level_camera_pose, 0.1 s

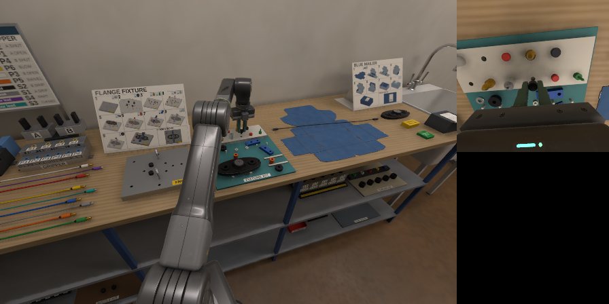R 67 556 858, 0 100 0, 96 0 29, 18. Camera 627, 0 63 77, 100 0 0
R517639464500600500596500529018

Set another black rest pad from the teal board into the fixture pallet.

R514633463500600500596500529008
